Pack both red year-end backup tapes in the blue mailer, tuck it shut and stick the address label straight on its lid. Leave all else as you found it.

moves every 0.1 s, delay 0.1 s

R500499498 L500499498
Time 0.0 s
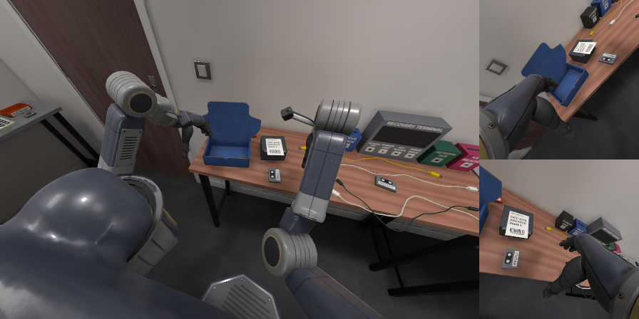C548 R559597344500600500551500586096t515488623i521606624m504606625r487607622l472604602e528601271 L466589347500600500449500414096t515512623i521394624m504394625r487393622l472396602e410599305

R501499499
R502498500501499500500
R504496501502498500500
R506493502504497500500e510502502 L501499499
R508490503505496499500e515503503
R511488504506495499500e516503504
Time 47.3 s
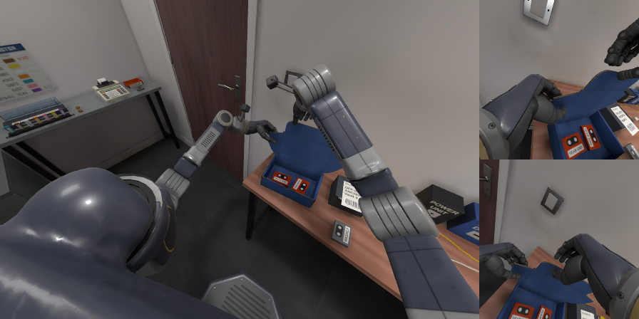C548 R551583372502597523550479584019t515530624i521564625m504564626r488564622l473567609e576577282 L540614380574550455448500414014t515468624i521439626m504439625r488438622l472436609e445611319

R499513496 L513499491
R499508496 L507499494
hold
hold
Lt500496500i500505500m500504500r500505500l500505500
Lt500495500i500506500l500506500
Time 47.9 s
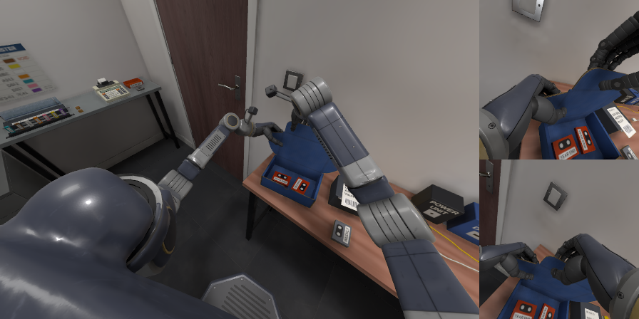C548 R551588372501597523550480584019t515530624i521564625m504564626r488564622l473567609e577581280 L545613377574550455448500414014t515468624i521439626m504439625r488438622l472436609e447613319

Li500506499m500504500r500506500l500506500
Lt500496500i500506499m500505500r500506500l500506500
Lt500496500i500505500r500506500l500506500
Lt500496500i500502500m500505500
Lt500495499i500503499m500501500r500502499l501504500
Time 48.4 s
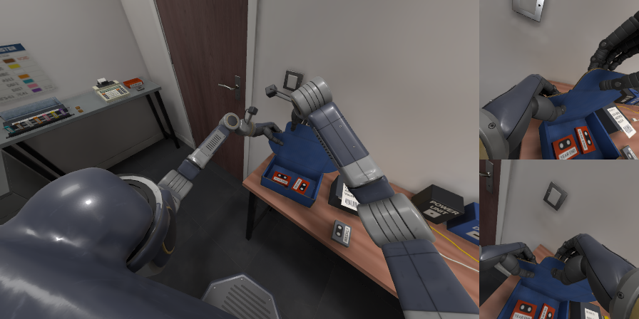C548 R551588372501597523550480584019t515530624i521564625m504564626r488564622l473567609e577581280 L545613377574550455448500414001t515462625i521446626m504446625r488447622l472445610e447613318

Lt502482493i499509496m500503498r500504498
Lt504471486i499515493m501506496r501505498
Lt504468483i499517492m501508496r501505498l500502499
R499499498 Lt504468484i498519492m501509496r501505498l500503499
R497499493502500499500e504501498 Lt504469484i499519491l500502499
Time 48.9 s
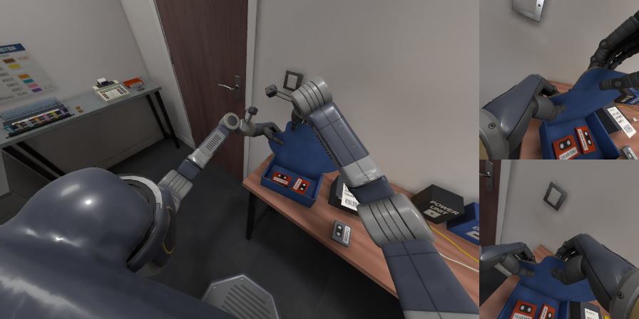C548 R551588372501597523550480584019t515530624i521564625m504564626r488564622l473567609e577581280 L545614377574550455448501414000t515459624i520447625m505447625r488448622l472449610e447613318

R493500487503500498500
R491502482504500497500
R489505480506500497500r500500499
R489510481506500497500m500499499 Lt504467483i498516492m500507496
R490515483505500496500i500498500m500498499 L500499501500499500500
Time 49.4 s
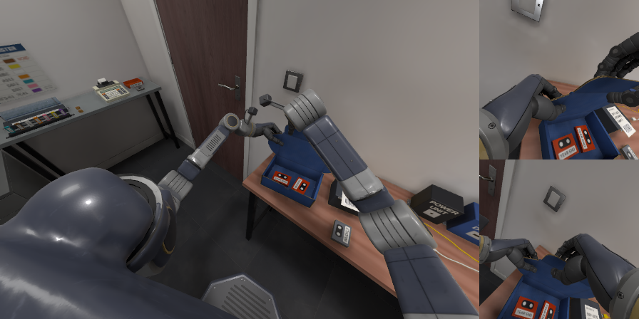C548 R547589366505595530549471582021t515530624i521566626m504566626r487566622l473567609e579586278 L545614377574550455448501415000t515461624i521450625m505448625r487448622l472450609e447613318

R492520485505500496500i500497500 Li498514493l501501500
R494524488506500496500m500497499r500498500
R497527493508500495500i500497499m500497499e506520487
R500529496510500494500m500496500e506520485
R501529499511501493500r500501500e505521484
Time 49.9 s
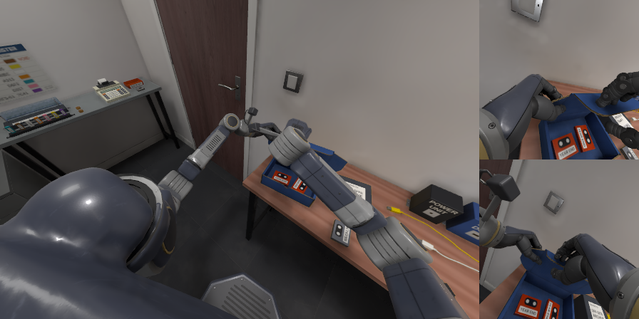C548 R543597360513589544545455577020t515529624i521563625m504566625r488564621l473567609e582596273 L545614377574550455448501415000t515461624i520450625m505448625r487448622l472449610e447613319

R503527502512501493500i500501500m500496500r500501500
R504522504511500494500
R504517504508500495500m500497500
R503511502505500497500 L499499499
R501504500501500499500m500500501 Lt505468483i499517492r501506497l501502499
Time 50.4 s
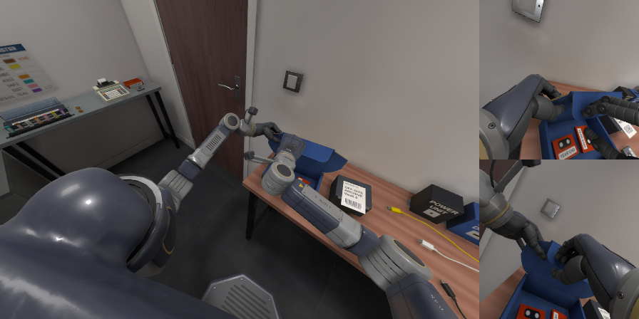C548 R544608362523576561539435566018t515529624i521564625m504562624r487565621l473567609e583605266 L545614377574550456448501414000t515460624i520448625m505447625r487448622l472450609e447613319

R500495498496500502500m500501501
R499487496491500505500m500502501
R499480495488501508500m500503501
R500476495486500509500m500504501e498479516
R504473495487500508500
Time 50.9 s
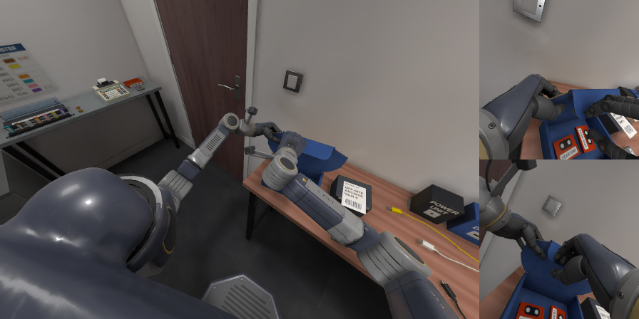C548 R544604360519583553543445571018t515529624i521564625m504561625r487565621l473567609e582602268 L544614377574550456449501414000t516460624i522448625m505447625r488449621l473451609e447613318

R509472494489500507500m500503501 Lt503475489i498514494m500506497r501503499l500499500
R517476488492499508500 Lt501491497i499505498m500502499r500501500l500499500
R525481480495498509500 Lt500501500i500499500m500499500r500499500
R534485473497497511500m500499500 Lt500502500i500498500m500498500r500498500l500498500
R541489469499497513500t500503500i500497501m500496500r500497500l500497500e529513471 Lt500502500i500497500m500496500r500496500l500497500
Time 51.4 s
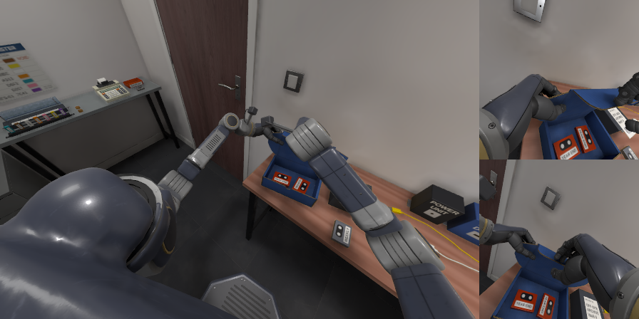C548 R550592354504593536548466581020t515529624i521564625m504565626r487565621l473567609e586595270 L545614377574550456449501414000t516461624i522447626m505447625r488448622l473450609e447613318

R545495469499497515500t501507499i500498500m500497499 Lt500503500i500496500m500495500r500496500l500496500
R547501473499497517500t500502500i500498500m500498499 Lt500505500i499493500m500494501r500492500l499491500
R548506478500498518500m500499500
R549510482500498517500 Lt499503500m499498500l500493500
R548513484500498517500e507517467 L496498501m499499500l500495500
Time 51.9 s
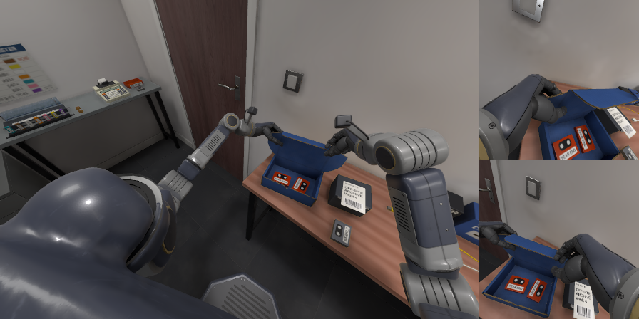C548 R573590340474590534551483584014t515533624i521562625m504562625r488562621l472564609e598606252 L544613377574550456449501414012t516467624i522440626m505440625r488440622l472441609e446613319

R547514485501498518500e505514471 L492496503
R543515489502499518500 L489495506
R537517494504499518500 L487494507
R529520501506499517500 L485494507
R523522507507500516500 L485495507500499500500
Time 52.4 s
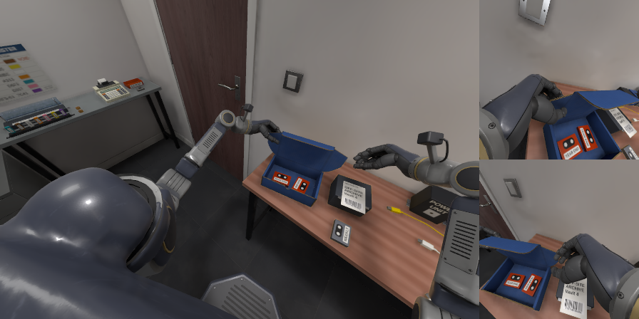C548 R597598334444575535551498586014t515532624i521561625m504561626r488562621l472564609e599614237 L540612380574550456449501414014t515468624i521438626m504439625r488438622l472436609e445612320

R517524512508500515500 L488495506
R512523513509500514500 L491495504e496493504
R503516512506500510500 L495497502
R495508510503500506500
R494503506
